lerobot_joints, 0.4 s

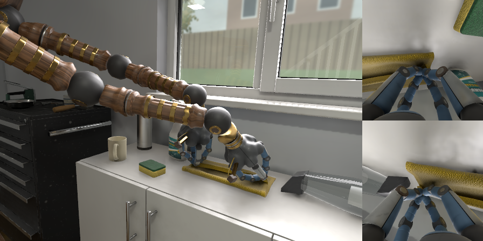R joints -35 58 80 61 -22 -50 -126, 999 -144 847, 68 17 -71, -3 98 21, 2, tips 0 -11 177, 13 0 176, -2 10 178, -9 -1 178. L joints 6 71 -93 60 57 -89 55, 810 24 842, 14 31 -94, -99 7 -12, 2, tips 0 8 177, 11 1 178, -1 -13 178, -13 2 177. Torso joints 381. Camera 563 -801 1172, 21 96 -19, 98 -21 3
{"right_j1.pos": -35.2, "right_j2.pos": 58.0, "right_j3.pos": 79.7, "right_j4.pos": 60.7, "right_j5.pos": -22.4, "right_j6.pos": -50.4, "right_j7.pos": -126.3, "right_grip.pos": 1, "right_thumb_x.pos": 0.0, "right_thumb_y.pos": -11.4, "right_thumb_z.pos": 177.2, "right_index_x.pos": 13.3, "right_index_y.pos": -0.1, "right_index_z.pos": 176.2, "right_middle_x.pos": -1.6, "right_middle_y.pos": 10.1, "right_middle_z.pos": 178.3, "right_ring_x.pos": -8.7, "right_ring_y.pos": -1.4, "right_ring_z.pos": 177.8, "left_j1.pos": 6.3, "left_j2.pos": 70.6, "left_j3.pos": -92.6, "left_j4.pos": 59.7, "left_j5.pos": 57.3, "left_j6.pos": -88.6, "left_j7.pos": 54.6, "left_grip.pos": 1, "left_thumb_x.pos": 0.0, "left_thumb_y.pos": 8.4, "left_thumb_z.pos": 176.8, "left_index_x.pos": 10.6, "left_index_y.pos": 0.9, "left_index_z.pos": 178.1, "left_middle_x.pos": -0.9, "left_middle_y.pos": -13.3, "left_middle_z.pos": 177.8, "left_ring_x.pos": -12.5, "left_ring_y.pos": 2.0, "left_ring_z.pos": 177.1, "t1.pos": 380.9}

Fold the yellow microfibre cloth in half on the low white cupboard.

{"right_j1.pos": -34.4, "right_j2.pos": 58.0, "right_j3.pos": 79.3, "right_j4.pos": 58.7, "right_j5.pos": -22.2, "right_j6.pos": -48.8, "right_j7.pos": -126.1, "right_grip.pos": 0, "right_thumb_x.pos": 0.0, "right_thumb_y.pos": 13.4, "right_thumb_z.pos": 159.4, "right_index_x.pos": -20.5, "right_index_y.pos": -0.3, "right_index_z.pos": 150.3, "right_middle_x.pos": 0.0, "right_middle_y.pos": -28.8, "right_middle_z.pos": 146.3, "right_ring_x.pos": 28.3, "right_ring_y.pos": -0.2, "right_ring_z.pos": 146.4, "left_j1.pos": 6.4, "left_j2.pos": 70.3, "left_j3.pos": -92.7, "left_j4.pos": 59.0, "left_j5.pos": 56.8, "left_j6.pos": -87.9, "left_j7.pos": 54.1, "left_grip.pos": 0, "left_thumb_x.pos": 0.0, "left_thumb_y.pos": -16.3, "left_thumb_z.pos": 159.0, "left_index_x.pos": -26.6, "left_index_y.pos": -0.4, "left_index_z.pos": 147.0, "left_middle_x.pos": -0.2, "left_middle_y.pos": 25.1, "left_middle_z.pos": 147.7, "left_ring_x.pos": 23.2, "left_ring_y.pos": 0.0, "left_ring_z.pos": 149.0, "t1.pos": 380.9}
